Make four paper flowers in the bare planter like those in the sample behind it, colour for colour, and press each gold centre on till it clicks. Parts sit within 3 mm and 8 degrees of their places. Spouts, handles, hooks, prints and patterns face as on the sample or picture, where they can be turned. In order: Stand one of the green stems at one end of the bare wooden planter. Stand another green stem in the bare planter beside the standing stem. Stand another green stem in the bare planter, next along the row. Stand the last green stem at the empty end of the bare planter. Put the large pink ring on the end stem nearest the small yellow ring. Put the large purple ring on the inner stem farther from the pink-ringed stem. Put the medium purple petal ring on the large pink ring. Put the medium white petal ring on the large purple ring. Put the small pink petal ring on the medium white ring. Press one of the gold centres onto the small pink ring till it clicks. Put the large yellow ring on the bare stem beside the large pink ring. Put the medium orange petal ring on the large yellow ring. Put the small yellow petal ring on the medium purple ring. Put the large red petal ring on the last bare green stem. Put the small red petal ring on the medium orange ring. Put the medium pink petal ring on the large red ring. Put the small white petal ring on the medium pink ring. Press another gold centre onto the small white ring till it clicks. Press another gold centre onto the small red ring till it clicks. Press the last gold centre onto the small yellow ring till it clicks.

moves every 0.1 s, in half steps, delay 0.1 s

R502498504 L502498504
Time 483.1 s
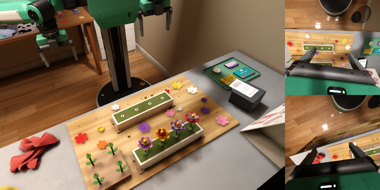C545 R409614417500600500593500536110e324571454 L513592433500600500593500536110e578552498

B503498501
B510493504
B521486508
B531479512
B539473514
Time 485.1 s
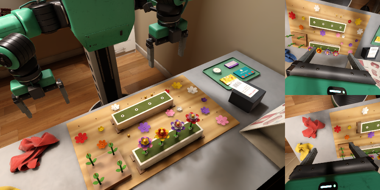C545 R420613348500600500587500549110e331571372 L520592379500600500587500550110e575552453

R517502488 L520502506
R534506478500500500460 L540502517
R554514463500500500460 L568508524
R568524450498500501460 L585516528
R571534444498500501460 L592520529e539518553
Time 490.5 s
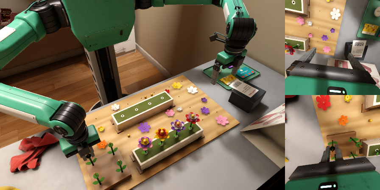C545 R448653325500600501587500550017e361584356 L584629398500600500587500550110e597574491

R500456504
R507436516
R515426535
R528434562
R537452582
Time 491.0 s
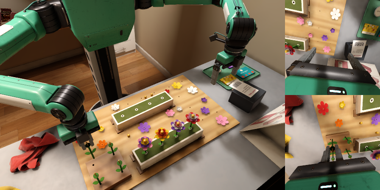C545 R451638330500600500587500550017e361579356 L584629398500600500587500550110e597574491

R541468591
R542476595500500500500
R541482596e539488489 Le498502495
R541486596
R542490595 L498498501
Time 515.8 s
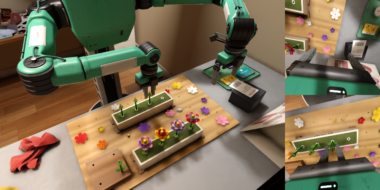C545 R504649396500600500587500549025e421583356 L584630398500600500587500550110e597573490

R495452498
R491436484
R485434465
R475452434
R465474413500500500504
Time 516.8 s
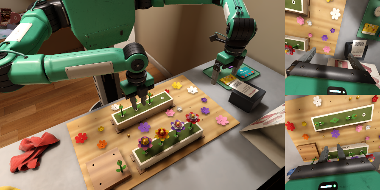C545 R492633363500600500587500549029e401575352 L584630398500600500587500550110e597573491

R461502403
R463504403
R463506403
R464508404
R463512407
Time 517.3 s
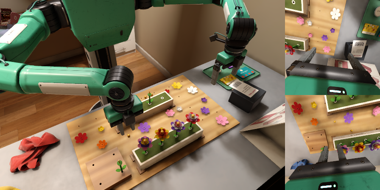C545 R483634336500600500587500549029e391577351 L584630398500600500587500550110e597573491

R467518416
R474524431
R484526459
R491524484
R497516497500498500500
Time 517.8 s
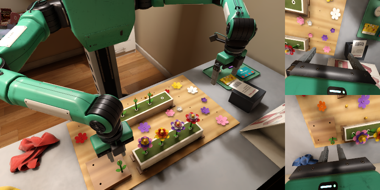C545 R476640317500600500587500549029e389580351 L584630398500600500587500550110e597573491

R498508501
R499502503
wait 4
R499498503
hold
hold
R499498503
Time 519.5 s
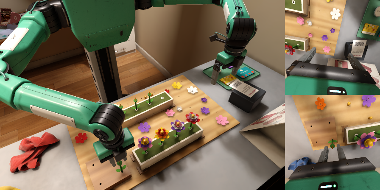C545 R477649318500600501587500550029e390583352 L584630398500600500587500550110e597573491

R499508503
R497504503
hold
hold
R498498501500500500497
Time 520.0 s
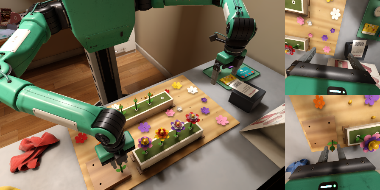C545 R477653318500600500587500550029e390585352 L584629398500600500587500550110e597574491

hold
R498498501500500500497
hold
R498498501499500498497
hold
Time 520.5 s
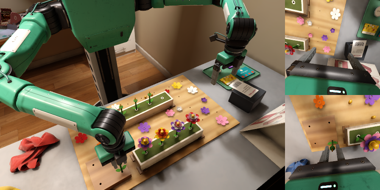C545 R477653318500600501587500550024e391585352 L584630398500600500587500550110e597574491

R499498503500500500497
R499498503
R498498501500500500497
hold
hold
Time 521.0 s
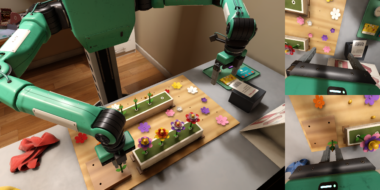C545 R477653318500600500587500550017e390585352 L584630398500600500587500550110e597574491

hold
R499480503
R500458504
R503432512
R509416525
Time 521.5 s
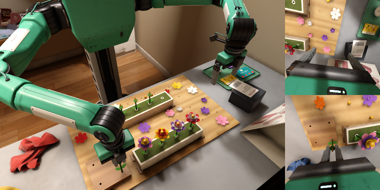C545 R477648318500600500587500550017e390583352 L584630398500600500587500550110e597574491

R521420547
R532436567
R540450581
R543460586
R542468589
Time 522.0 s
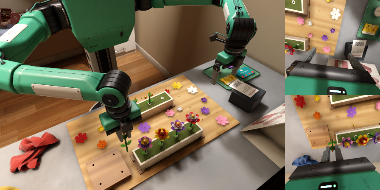C545 R484630332500600500587500550017e392574352 L584630398500600500587500550110e597574491

R541476591
R543480592e544484505
R543482592
R544486594500500500500
R544492594
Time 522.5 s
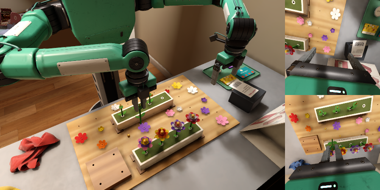C545 R496623357500600500587500550017e403570353 L584630398500600500587500550110e597574491

R543494592
R543498592
R543502592
R543508592
R543516591
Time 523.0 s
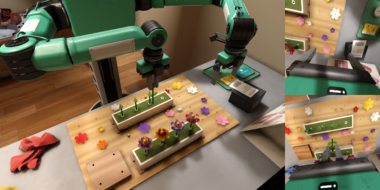C545 R509623383500600500587500550017e420569356 L584630398500600500587500550110e597574491

R539524588
R533534573
R524542553
R510538528
R500528511
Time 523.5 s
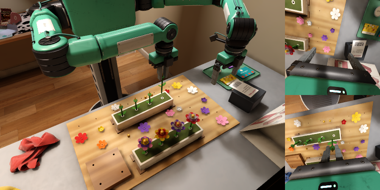C545 R519631404500600500587500550017e436573363 L584630399500600500587500550110e597574490

R497518503
R498508501
R498502501
hold
hold
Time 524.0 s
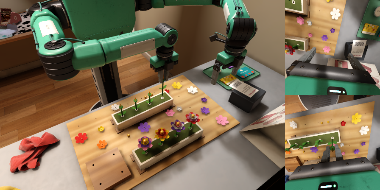C545 R520636405500600500587500550017e437575363 L584630398500600500587500550110e597574490

hold
hold
R496498500
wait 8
R498508501
R499518503e503504501
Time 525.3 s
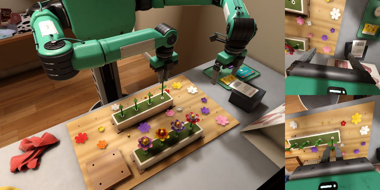C545 R520636405500600500587500550017e437575363 L584630398500600500587500550110e597574490

R499524503
R496526502
R496528500
R497526497
R497526497
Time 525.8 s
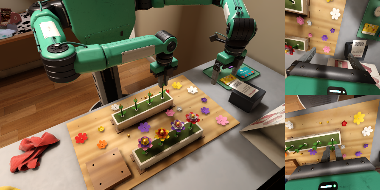C545 R520644405500600500587500550017e437578363 L584630398500600500587500550110e597573490

R496524500
R496518502
R498510501
R498504501
hold
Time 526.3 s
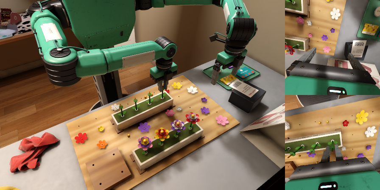C545 R520649405500600500587500550017e437581363 L584630398500600500587500550110e597573490

hold
R496498502500500500508
hold
hold
R497498499
hold
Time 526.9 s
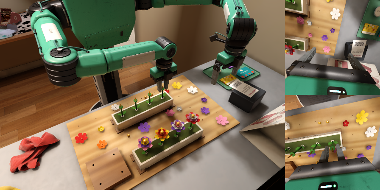C545 R520649405500600500587500550025e437581363 L584630398500600500587500550110e597573490

hold
hold
R496478502 L501510482
R493454499 L504526461500500500460
R477438482 L507546442500500500460
R457432467500498500500 L509564432500500500469
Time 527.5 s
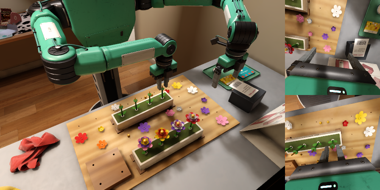C545 R519644405500600500587500550025e437579363 L585632394500600500587500550100e596575486

R436440454500496500500 L507578438
R424454448500496500500 L506586449
R420466444500496500500 L502586466e479542457
R419472442500496500500 L500578480e483534472
R418476440501496502500 L501558493
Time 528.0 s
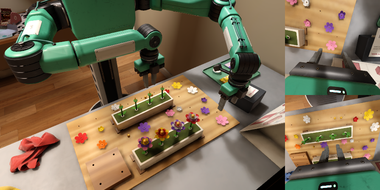C545 R503630392500600500585500552025e417571355 L588654379499600501587500550069e590585471

R418480438501496502500 L499536498
R416484439500496500500 L498520501
R417486441e404494497 L496508502
R417488441500496500500
R416490439 L499500503
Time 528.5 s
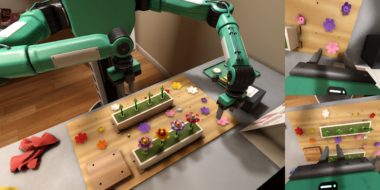C545 R480625374501600500583499555025e389570352 L588665378500600500587500550069e589589469

R416492439499496503500
R418494438
R418496440500496500500
R417498441500496500500e422506522
R418502438500496500500e427506524
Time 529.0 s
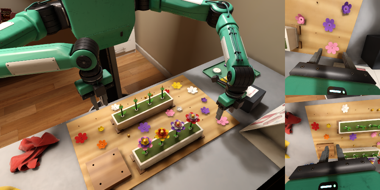C545 R457624357500600500581500559025e364571355 L588665378500600500587500550069e589590469

R420506439e436508524
R429514449498498501500e444512523
R439518457498496501500e458512519
R458518470e474510511
R478516486e489508505
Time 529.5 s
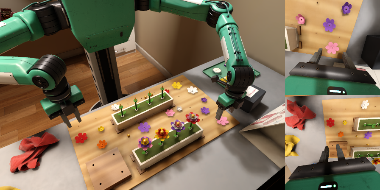C545 R437627341500600500579500561025e346574362 L588665378500600500587500550069e589590469

R491512495e498506501
R496506500e502506499
R498500501e505500498
hold
hold
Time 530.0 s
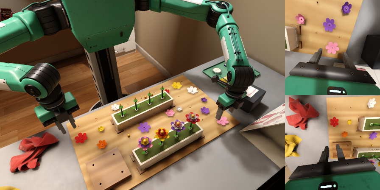C545 R434630338500600500579500562025e344575363 L588665378500600500587500550069e589590469

hold
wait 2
R502498504
hold
R502498504
hold
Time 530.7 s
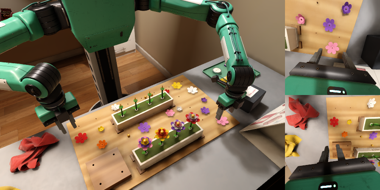C545 R434630339500600500579500561025e344575363 L588665378500600500587500550069e589590469

hold
hold
L498512501
L500526500500498500500
L500534500
L500534500
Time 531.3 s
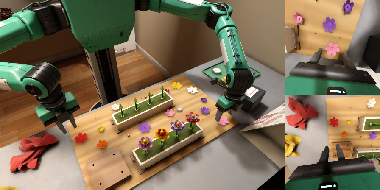C545 R434630339500600500579500561025e344575363 L588669378500600501586500550069e588591468

L499528503
L499518503
L501510502
L501504502
L499500503
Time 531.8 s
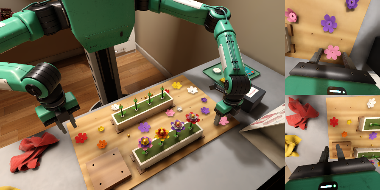C545 R434630339500600500579500561025e344575363 L588675377500600501586500550069e587595467

L499500503500500500497
hold
hold
L499498503500500500497
hold
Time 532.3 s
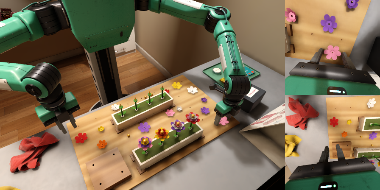C545 R434630339500600500579500561025e344575363 L588675377500600501586500550063e587595467

L499498503498500501497
hold
L501498502500500500497
hold
L499496503500500500497
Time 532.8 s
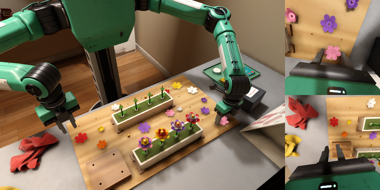C545 R434630339500600500579500561025e344575363 L588675377500600500586500550057e587595467

L499496503
hold
hold
hold
L498480501
L495456502e503478497
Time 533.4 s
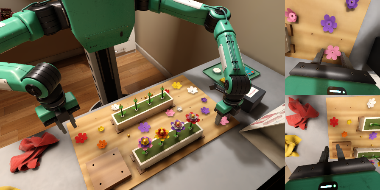C545 R434630339500600500579500561025e344575363 L588675378500600500586500550056e587595467

L479430503e506462504
L462414504e506462504
L443414504e503462497
L429424503
L418432504
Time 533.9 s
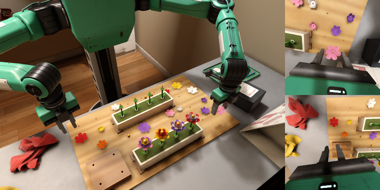C545 R434630339500600500579500561025e344575363 L578655378500600500586500550056e589586469

L410440505
L406446505500500500500
L406452505e484478470
L403456504e481476467
L401460505e476478460
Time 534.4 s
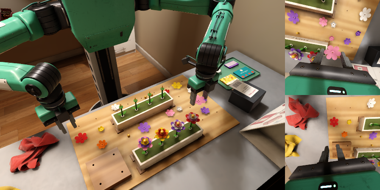C545 R434630339500600500579500561025e344575363 L553640378500600500586500551056e587579465

L399462505
L399462504500502500500
L399466504
L398470506
L398472506
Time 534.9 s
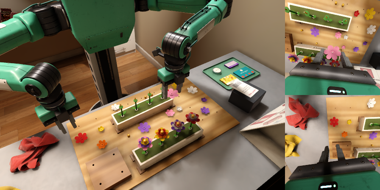C545 R434630339500600500579500561025e344576363 L524630378501600500587499550056e580573454

L398474506e456482450
L398478506e450484448
L397480504e446488447
L397484504e439492446
L397484504e439490451
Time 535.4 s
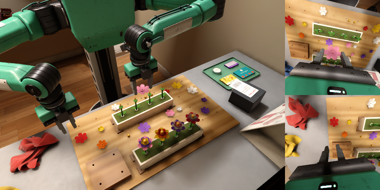C545 R434630339500600500579500561025e344575363 L495624378501600500587499550056e567569440

L406492505501502502500
L419498505
L448510506
L477516503
L495514502
